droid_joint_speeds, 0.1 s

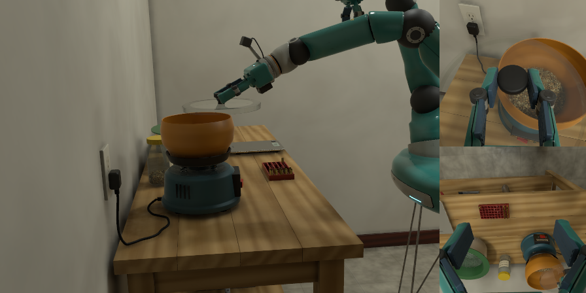R joints -41 15 64 -16 113 36, 360 -91 1319, 0 0 -100, 0 100 0, 96. L joints -20 43 71 -86 35 -100, 765 111 1173, 88 15 -44, 16 -99 0, 36. Torso joints 566. Camera 844 1356 1331, -5 -97 -23, -100 6 -4

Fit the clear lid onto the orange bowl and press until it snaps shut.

[0.00, 0.00, 0.00, 0.00, 0.00, 0.00, 0.00, 0.04, 0.67, -1.15, 1.02, -0.29, -1.33, 0.73, 0.000]
